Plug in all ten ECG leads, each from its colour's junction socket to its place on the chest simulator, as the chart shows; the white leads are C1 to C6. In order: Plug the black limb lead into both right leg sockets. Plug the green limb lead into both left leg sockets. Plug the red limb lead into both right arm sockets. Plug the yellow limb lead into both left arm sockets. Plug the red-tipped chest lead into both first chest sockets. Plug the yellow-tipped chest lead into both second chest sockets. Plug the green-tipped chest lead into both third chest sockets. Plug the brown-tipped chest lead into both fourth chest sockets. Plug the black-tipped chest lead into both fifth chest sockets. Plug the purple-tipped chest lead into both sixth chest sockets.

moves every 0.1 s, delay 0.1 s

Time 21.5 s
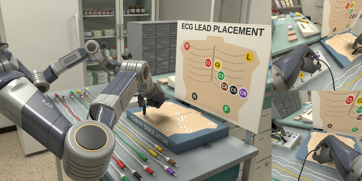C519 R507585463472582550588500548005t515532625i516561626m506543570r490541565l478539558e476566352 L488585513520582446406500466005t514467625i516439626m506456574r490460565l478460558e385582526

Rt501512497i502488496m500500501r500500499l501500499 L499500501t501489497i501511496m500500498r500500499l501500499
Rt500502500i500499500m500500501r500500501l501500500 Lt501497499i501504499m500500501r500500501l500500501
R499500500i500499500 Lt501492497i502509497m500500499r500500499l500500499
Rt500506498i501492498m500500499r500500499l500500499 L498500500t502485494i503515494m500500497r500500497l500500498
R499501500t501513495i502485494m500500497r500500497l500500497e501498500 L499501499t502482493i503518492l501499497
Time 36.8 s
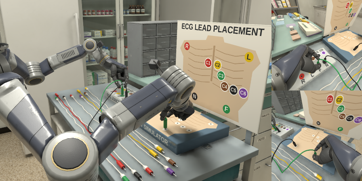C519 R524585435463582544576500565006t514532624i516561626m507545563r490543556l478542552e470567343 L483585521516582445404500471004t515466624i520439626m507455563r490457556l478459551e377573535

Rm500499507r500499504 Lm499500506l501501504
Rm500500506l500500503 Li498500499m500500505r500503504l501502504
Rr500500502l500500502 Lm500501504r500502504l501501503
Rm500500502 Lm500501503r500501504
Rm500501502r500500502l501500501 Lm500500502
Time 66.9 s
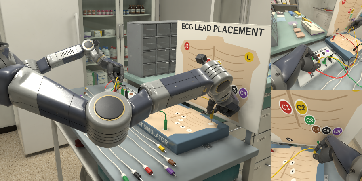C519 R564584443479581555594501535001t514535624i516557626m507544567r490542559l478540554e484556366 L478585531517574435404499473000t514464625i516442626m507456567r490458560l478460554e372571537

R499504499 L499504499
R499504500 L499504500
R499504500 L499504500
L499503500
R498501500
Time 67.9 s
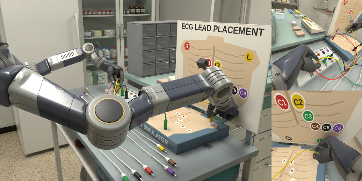C519 R564587443478580556594502535001t514535624i516557626m507544567r490542559l478540554e484558367 L478587531518572432404498473000t514464625i516442626m507456567r490458560l478460554e373574536

Rt502508498i501493498
Rt502509498i501492498m500500499r500500499l500500499
Rt501507498i500493498
Ri501494498r500500499
Rt501510497i502490497 Lt502491497i502510497
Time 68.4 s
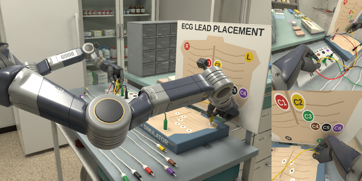C519 R564587443478580556594502535000t514535624i516557626m507544566r490542559l478540553e484558367 L478587531518572432404498473000t514464625i516442626m507456567r490458560l478460554e372574536

Rm500500499r499501499l501501499 Lt502490497m499499499r500500498l501499499
R499501500t501510497i501491497m500500498 L499501500m500499498
R499502500i501491497r500501498l500501499 L499502500m500499498r500499498l500499498
R499503500t501512496i501489496m500501498 L499503499t501489497i501511496m500500498r500499498
R499504500t502514495i502487495l500500499 L500504499t501487496i501513495
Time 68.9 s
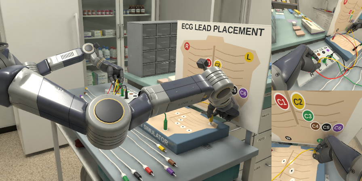C519 R564587443478580556594502535000t514535624i516557626m507544564r490543557l478541552e484558367 L478588531518572432404498473000t515464625i517443626m507455565r490458558l478459552e372574535

R499505500t502516495i502486495r500500499 L500505499t502486496i502514495m500500498l500499499
R499505500500500500500t502517494i503484494 L499505499t502483494i503515494r500500499
R499505500t502519493i503483493 L499505500t502482494i503517494
Lt502480493i503518493
Rt502518494i502482493 Lr500499499
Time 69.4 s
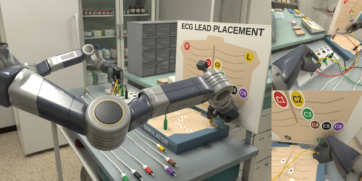C519 R564589443478580556594501535000t515536624i517556626m507545563r490543556l478541551e483559367 L478589531518572432404498473000t515464625i517444626m507455563r490457556l478458551e372575535

hold
Li501519492
hold
L500502499
Rt502516494i501484493
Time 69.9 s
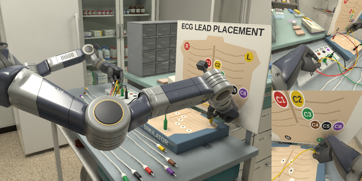C519 R564589443478580556594501535000t515536624i517556626m507545563r490543556l478541551e483559367 L478589531518572432404498473000t515464625i516444626m507455563r490457556l478458551e372575535

R499501500t501507498i500493498 L499501499t501484494i503515494m500500501r500501501l501501501
R499499500t500499500i501500500 L499499499t500493497i501506497m500501505r499500503l501502503
R499496500t500499500i501502500 L500496498503501501500t500502499i500497499m500501510r500502508l500501505
R498493501499499499500t500497500i501503500 L500492497507501501500t500504500i499495500m500501506r500502505l501502507
R497490502498498497500t500497500i500503500 L499488496509501501500i499496500r500501503l500501505
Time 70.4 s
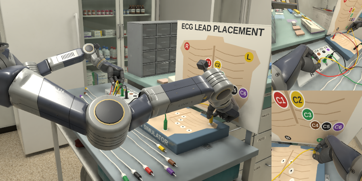C519 R565588443478580556594502535003t514534625i517558626m507545563r490543556l478541551e484559367 L478588531516574435403498474001t515465624i516442625m507457570r490458561l478460555e373574535

R497489501498498497500 L499488496510501501500m499500502r500500502l501501503e501485508
R498493500t500499500i499502500m500499502r500499501l500499501 L499492497508501501500i500499500r500500502e502488506
Rt501501500m500499505r500499504l500499504 Lm500500502r500500502
Rm500498507l500499503 Lm500500502
R499499500i499500500m500499506r500499507l501499506 Lr500501501
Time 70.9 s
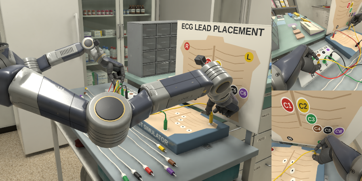C519 R564585444479582554593500537006t515532625i517562626m507544567r490541559l478540554e484557367 L478585530514582444403500475005t515468624i516439625m506457573r490459565l479461559e373569538

Rm499501504 Lr500501501
Ri499499499m499500502r500499504l501499504
Rm500500502r500500502
Rm500500502
Rt500502500i500499500m500500502 Lt500498500i500502500
Rt500505500i500496501 L500499499t500495500i500505500
R498499500t500505500 Lt500495500
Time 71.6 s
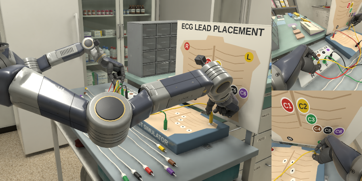C519 R564585444479582554593500537004t515533625i516561625m506544573r490541566l479539559e484557367 L478585530514582444403500475005t515468625i516439626m506457574r490460566l479461559e373569538

R498500500t500503499i500498499 Lt500496499i500504499
Rt500502500i501498499 Lt500499500i500501500
Ri500499500 L499500499t501496499i501504499
R499500500t500503499i500497499 L499501499t501489496i502511496m500500497r500500498l500500498
R499502499t501510496i502490496m500500498r500500498l500501498 L499503500t502483493i503517493r500500497
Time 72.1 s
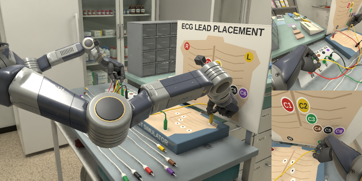C519 R564585444479582554593500537000t515537625i516557626m506544574r490541566l479539559e484557367 L478585530514582444403500475000t515463624i516444625m506457574r490460566l479461559e373569538

R499505499t501513495i502486495m500500497r500500497l501500497 L499505500t501485494i502515494m500500497r500500497l501500497
R499507499m500500497l501500497 L499507500m500500497r500500497
R499509499t501517494i503483494m500500497r500500497l501500497 L499510501m500500497r500500497l501499497
R500512499t501515495i503485494m500500497r500500497 L499512501m500500497r500500497
R500514499t500513495i502487494m500500497l500500498 L499514500m500500497r500500497l500500498
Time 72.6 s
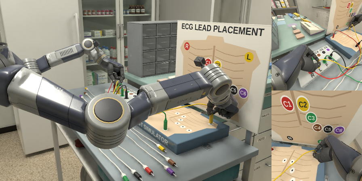C519 R564586444479581554593499537000t516539624i517554625m506544571r490540562l479539556e484558367 L478586530515581444403501475000t516461624i516446625m506456569r490460561l479461556e373570538

R500515500t499511496i500489495m500500497r500500497l500500498 L500515500m500500497r500499497l500500498
R500515500t499509497i500491497m500500497l500500498 L500513500
Rt500511497i502490497m500500497r499501497l500501498 L500513499m500500497l500499498
Rt500514495i502487495m500500497
Rt500513496i502488496m500500497l500501499 Li503515494m500499498r499499499l500499499
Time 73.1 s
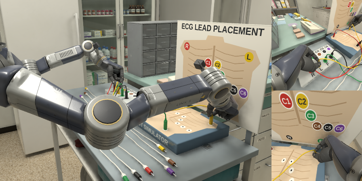C519 R564587444480581555593498537000t517539624i517555625m506544566r490541558l479540553e484559368 L478588531516581444403502475000t517461623i516446625m506456565r490459558l479460552e373571537

Rt499511496i501490496m500501498r500501499l500501499
Rt499510497 Lm500499499
R499507500t499508497i501493497m500500501r500501500l500500501 L500506498t499488496i501512495m500500501r500500501
R499498499t498501499i500499499m500500504r500500503l501498502e502494497 L500498498t498496499i500504498m500501505r500500503l500501502
R500490495t498495500i499505500m500499509r500498508l500499505e502491495 L498489501t497504500i498495500m500502506r500501508l500501505
R501481489499500499500t499494501i499506501m500499505l500499504e502490494 L495481507501500501500t498506501i499493501m500501508l500501504
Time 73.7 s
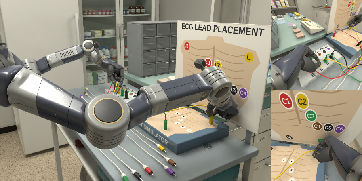C519 R564587444479582554593500537000t516538624i517555625m506544565r490542558l479540552e484558367 L478587531515582444403500475000t517462624i517446625m506456565r490459558l478459552e373571537

R497471484495499497500t499495501i499506501m500500502r500500504e501482489 L490474510506499502500t498506501i498493501r500500504
R491467481488499494500m500500502r500500502l500500502e501478485 L487471509512498504500t499504501m500499504r500500502l500500502
R483470481485499492500t500499500i500501500r500500502e499479480 L483473506516497506500t500501500i500499500r500500502
R477477482484499492500m500500502l501500502 L480477503517497507500m500500501
R472485482484499492500m500500502 L476483501517497507500l501500502
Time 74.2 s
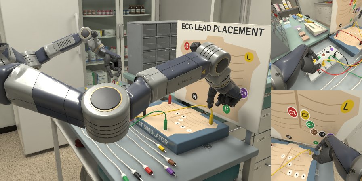C519 R561574435485590541592498538005t515532625i516561626m506544572r490540565l478539557e484549358 L473575536511590458404498472005t515468625i515438625m506456574r490459565l478460557e371560542

R469492481484499492500l501500501 L472489501517497507500e484479507
R467496480484499492500l500500501 L469494501517497506500e480480506
R467499480484499492500 L469498500517498506500l500501501
R468501480484498492500e489487479 L469501500516498507500
R468503481484498492500e490484482 L470503500516497507500
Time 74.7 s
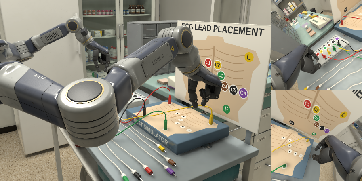C519 R545570423501599511591495540005t515532625i516561626m506544574r490540566l479539559e478543344 L457570538500600490406497466005t515467624i516439625m506456574r490459566l479461559e361549546

R468504481484499492500 L469504500517497507500
R468504480484499493500 L469504500517497507500
R468503480484499493500 L470503501516497507500
R468503480483499492500 L469504501516497507500e489485499
R468504480483499492500 L470507500517497507500e488485500
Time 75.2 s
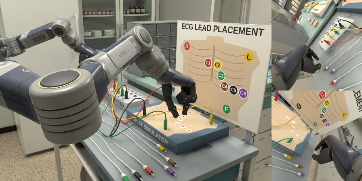C519 R529572411517597481590493544005t515532625i516561626m506544574r490540566l479539559e472535335 L440572539487597521409497459005t515467624i516439625m506456574r490459566l478461560e352543546

R468505480484499492500 L471510500517497507500
R469510480484499492500 L473515500516497507500
R471515482484499492500e501490503 L476518500517497507500
R474522485484500493500e508492511 L481524500517497507500
R479529488484500493500 L486528499516497507500
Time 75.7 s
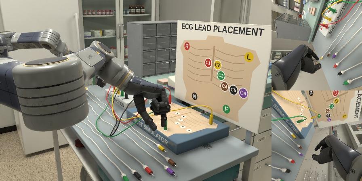C519 R512576399532582453587493548005t515532625i516561626m506544574r490540566l479539559e469529332 L424578541474583550412500453005t515467624i516439625m506456574r490459566l478461560e349537546

R485535493484499492500 L492531498516497507500
R491537498484499492500 L497532498517497506500
R495534500487499494500e521516533 L499530498514498505500
R497527501492499496500 L500526498509499503500
R498516500496500498500 L499516498504499502500
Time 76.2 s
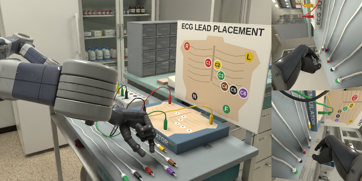C519 R506594395543560433586495551005t515532625i516561626m506544574r490540566l479539559e479534346 L420594541462561570414505449005t515467624i516439625m506456574r490459566l478461560e365542546

R498506500 L498506499
L499501499500500500500
hold
R500500499
L499499500
